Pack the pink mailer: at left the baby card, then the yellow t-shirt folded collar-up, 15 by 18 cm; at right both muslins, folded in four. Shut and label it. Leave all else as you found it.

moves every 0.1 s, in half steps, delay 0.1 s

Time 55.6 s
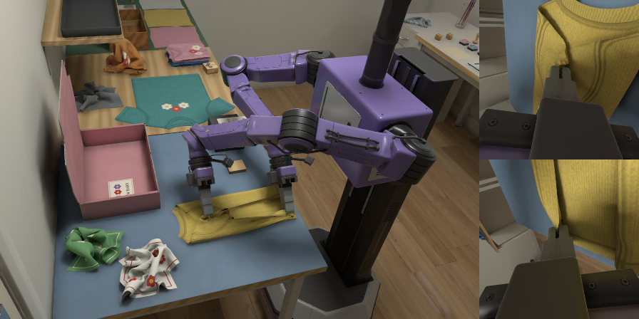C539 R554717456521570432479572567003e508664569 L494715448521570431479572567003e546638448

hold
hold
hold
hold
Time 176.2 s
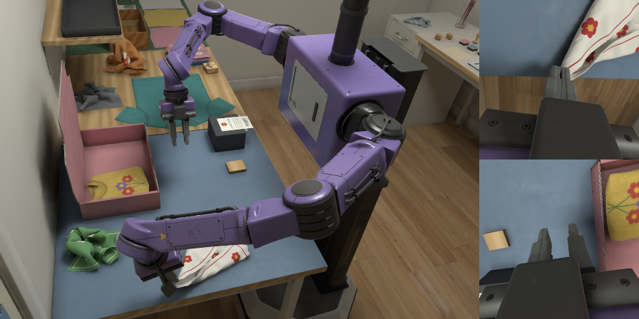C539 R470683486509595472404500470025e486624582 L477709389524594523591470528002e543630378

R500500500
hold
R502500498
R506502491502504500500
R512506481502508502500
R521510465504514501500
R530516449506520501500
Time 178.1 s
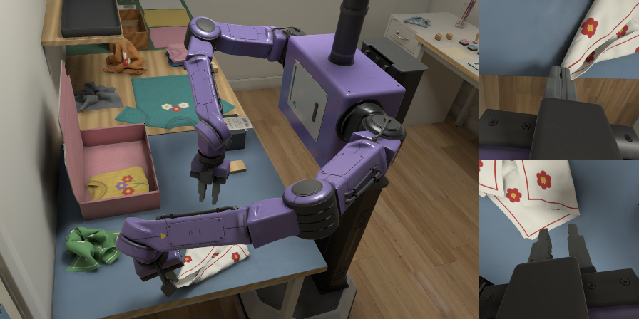C539 R496703443498600491404501527025e484621524 L477709389524594523591470528002e543630378

R533552450506518499500
R524538467504512499500
R511522483502506500500
hold
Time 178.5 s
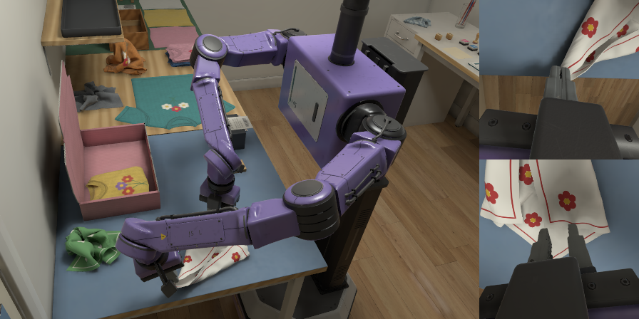C539 R502712434498600495407500537025e489626513 L477709389524594523591470528002e543630378

hold
hold
R502506498
R501514496
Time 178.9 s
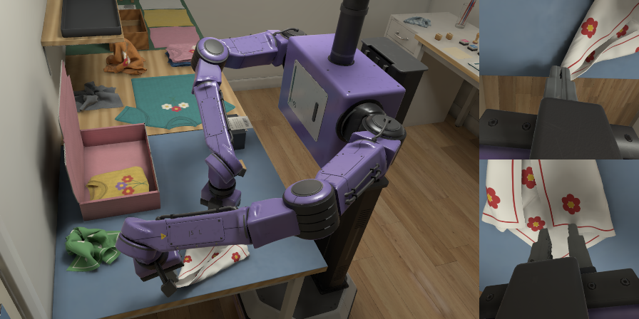C539 R502712434498600495407500537025e489626513 L477709389524594523591470528002e543630378

R501524494
R501530494
R501530496
R502526498
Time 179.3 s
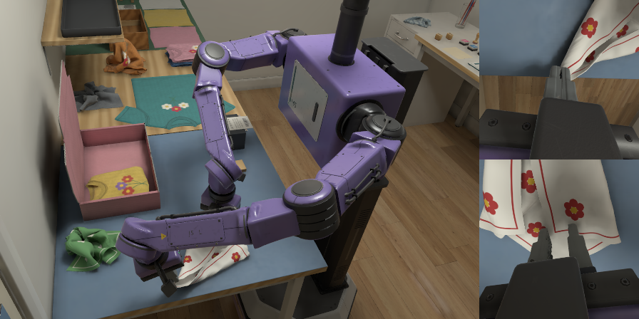C539 R502717433498600495407500537025e490629511 L477709389524594523591470528002e543630378

R500520498
R500516500
R500512500
R500508500
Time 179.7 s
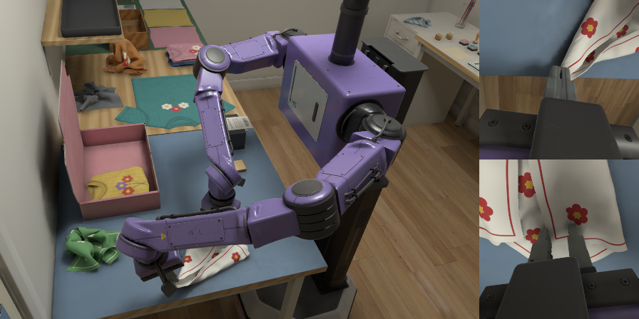C539 R502721433498600495407500537025e490631511 L477709389524594523591470528002e543630378

R500504500e498512502
Re498508502
hold
hold
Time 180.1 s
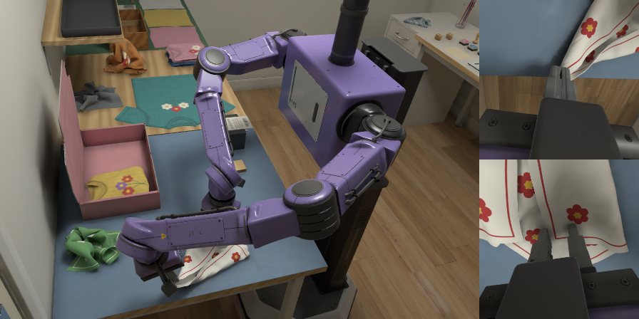C539 R502721433498600495407500537025e490632511 L477708389524594523591470528002e543630378

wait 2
R500502500500502498495
R498502500
R498502500500500500496
R496502503
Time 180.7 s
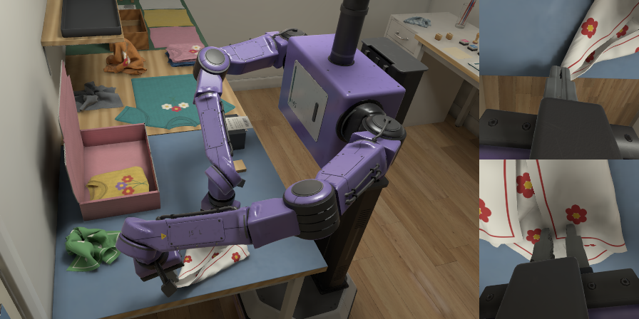C539 R502721433499600495407501538017e490632511 L477709389524594523591470528002e543630378

R498502502500500500497
R496502503
R496502501500500500496 L500500500
hold
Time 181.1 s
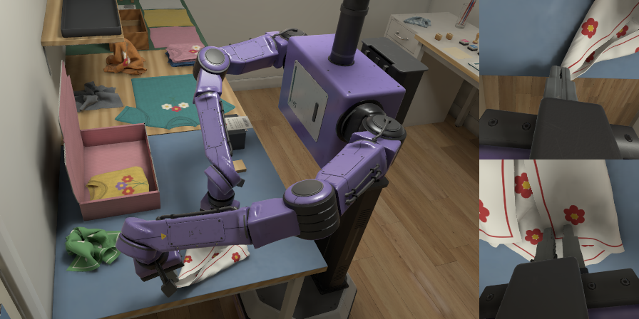C539 R501721433498600495407500537010e490632511 L477709389524594523591470528002e543630378

R496502501500500500497
hold
R496502503500500500497
R496502503
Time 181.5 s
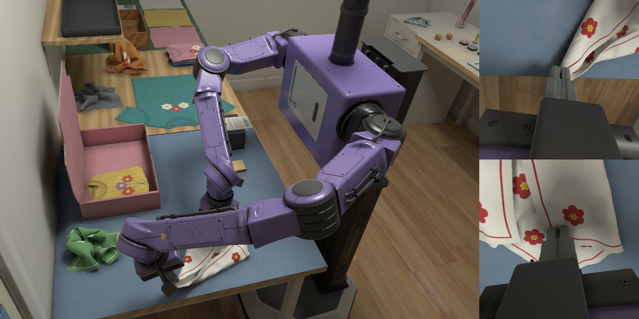C539 R501721433498600495407500537000e490632511 L477709389524594523591470528002e543630378

R496502503
hold
R496502501
hold
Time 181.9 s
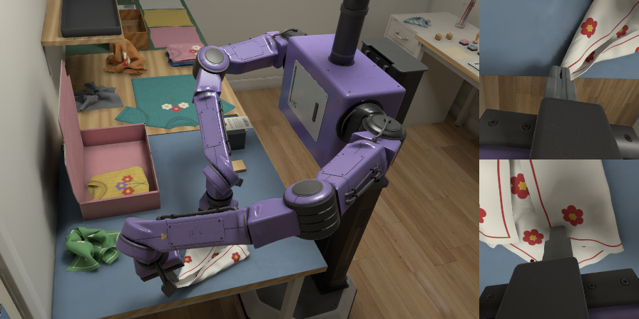C539 R501721433498600495407500537000e490632512 L477709389524594523591470528002e543630378

hold
hold
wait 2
R500498502500500500506
R500494502500500500509
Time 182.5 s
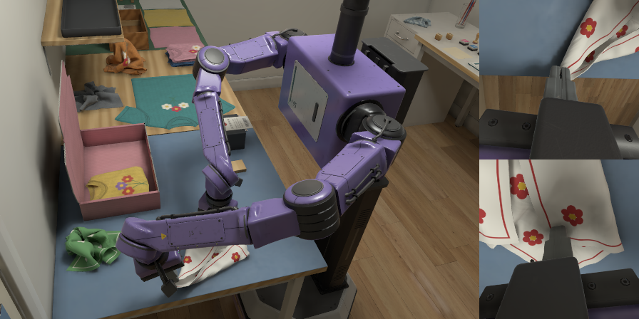C539 R500721433498600495407500537002e490631512 L477709389524594523591470528002e543630378

R500490500
R500486500500500500509
R500486500
R498488502500500500516
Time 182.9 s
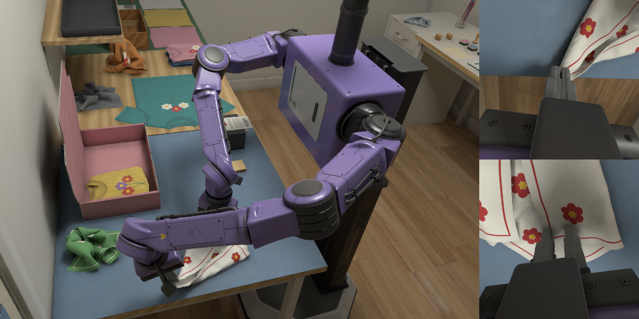C539 R500719433498600495407500537017e489630512 L477709389524594523591470528002e543630378

R495490503
R493492504500500500511
R491492504
R493494504
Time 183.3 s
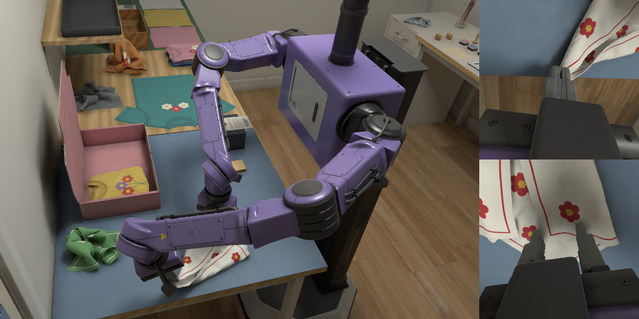C539 R499717434498600495407500537044e489629513 L477709389524594523591470528002e543630378

R495498503
R498502502
R500508502
R500514500
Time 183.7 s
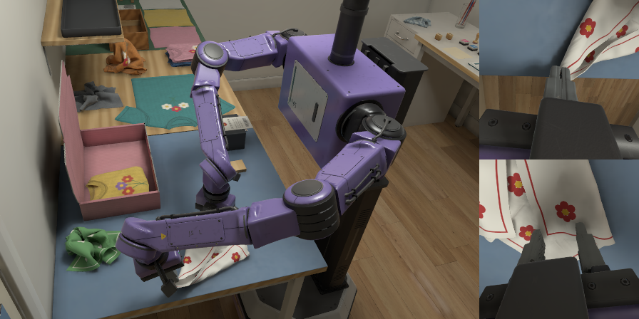C539 R499717434498600495407500537044e489629513 L477709389524594523591470528002e543630378

R500518500e500516498
R500518500e500520500
R500514500e500516500
R500510500e500510500
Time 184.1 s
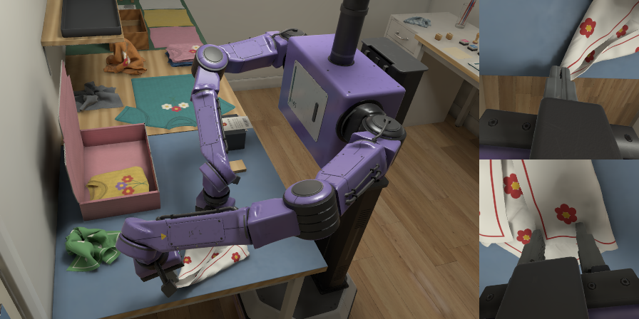C539 R498720434499600495407500537044e489632513 L477709389524594523591470528002e543630378

Re502500498
hold
hold
hold
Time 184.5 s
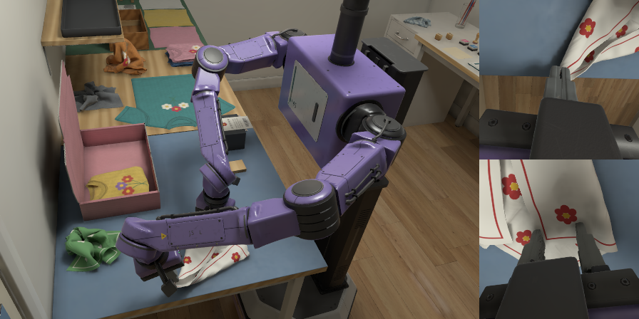C539 R498721434498600495407500537044e489632513 L477709389524594523591470528002e543630377

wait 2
R500504500500500500496
hold
R498502502500500500490
hold
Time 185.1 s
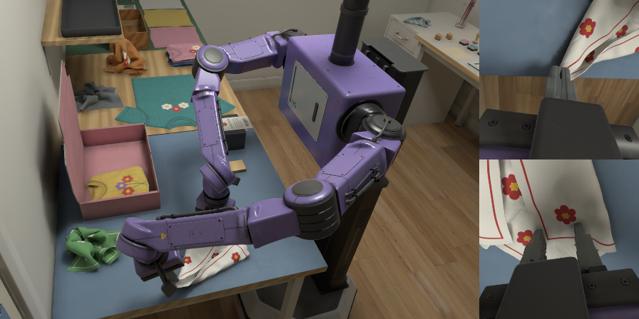C539 R498721434498600496407500537034e489632513 L477709389524594523591470528002e543630378

R496502503500500500497
hold
R496504503500500500496
hold
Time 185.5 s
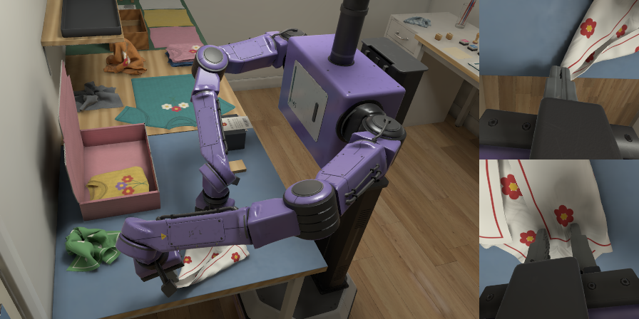C539 R498721434498600496407500537027e489632513 L477709389524594523591470528002e543630378

R496502501500500500496
R496502501
R494502501500500500496
hold
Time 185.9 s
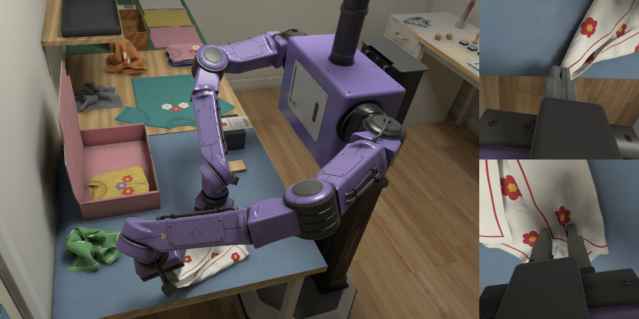C539 R498721435498600496407500537020e489632513 L477709389524594523591470528002e543630378

R496502503500500500495
R496504503
R496504503500500500496
hold
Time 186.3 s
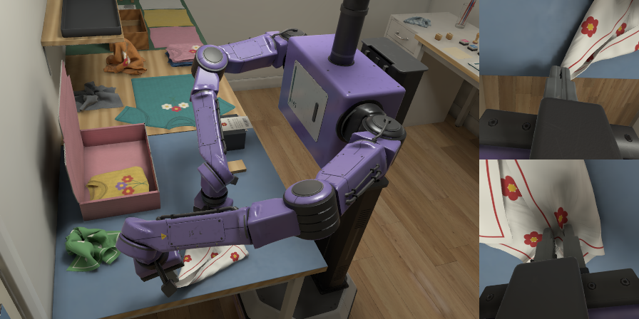C539 R497721435498600496407500537011e489632513 L477709389524594523591470528002e543630378

R496502503500500500497
hold
R496504503500500500497
R496504503
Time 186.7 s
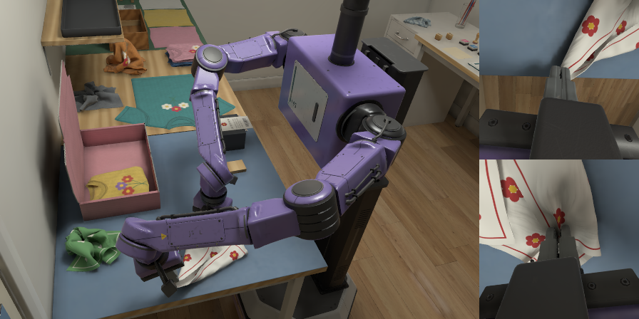C539 R497721435498600495407500537003e488631514 L477709389524594523591470528002e543630378

R496504503
hold
R494504501
hold
hold
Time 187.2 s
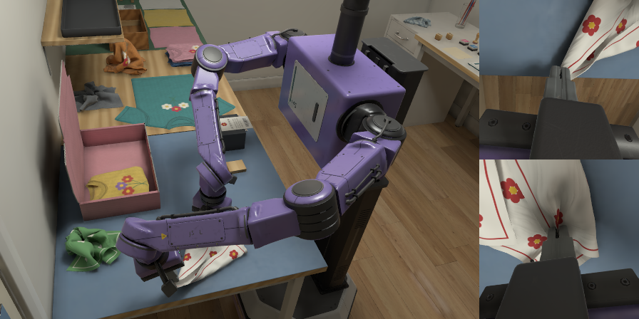C539 R496721435498600495407500537003e488631514 L477709389524594523591470528002e543630378

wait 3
R498498502
R496492503498498498500
R495480503496496499500
R494470501495494497500
